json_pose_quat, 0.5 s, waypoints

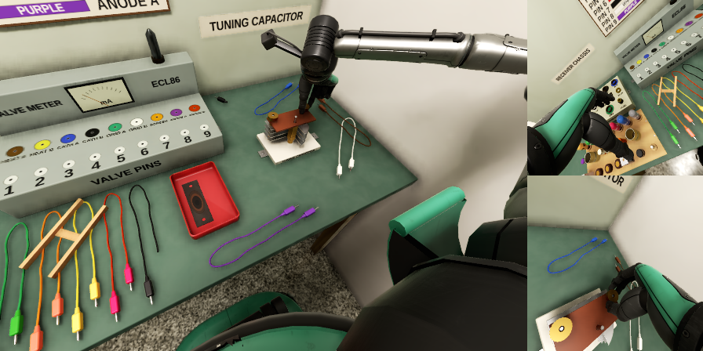R 506 -381 903, 1 2 -100, 58 -82 -1, 18, tips 15 31 124, 24 64 125, 6 64 125, -10 43 56, -22 42 51. L 319 378 1071, 0 0 -100, -100 0 0, 96, tips 15 12 123, 21 -106 124, 4 -106 125, -13 -107 122, -28 -104 102. Base. Head -28 47. Camera 133 -37 1262, 49 -32 -81, -46 -89 7
{"right": {"position": [0.506, -0.381, 0.903], "rotation": [0.007, -0.953, -0.303, -0.009], "gripper": 0.018, "thumb": [0.015, 0.031, 0.124], "index": [0.024, 0.064, 0.125], "middle": [0.006, 0.064, 0.125], "ring": [-0.010, 0.043, 0.056], "little": [-0.022, 0.042, 0.051]}, "left": {"position": [0.319, 0.378, 1.071], "rotation": [0.000, 0.708, -0.707, 0.000], "gripper": 0.096, "thumb": [0.015, 0.012, 0.123], "index": [0.021, -0.106, 0.124], "middle": [0.004, -0.106, 0.125], "ring": [-0.013, -0.107, 0.122], "little": [-0.028, -0.104, 0.102]}, "base": [0.000, 0.000, 0.000], "head": [-0.481, 0.820]}

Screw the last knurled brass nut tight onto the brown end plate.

{"right": {"position": [0.506, -0.382, 0.902], "rotation": [0.000, -0.977, 0.215, -0.005], "gripper": 0.005, "thumb": [0.016, 0.032, 0.124], "index": [0.024, 0.063, 0.125], "middle": [0.006, 0.063, 0.125], "ring": [-0.010, 0.042, 0.056], "little": [-0.021, 0.041, 0.052]}, "left": {"position": [0.320, 0.378, 1.071]}}
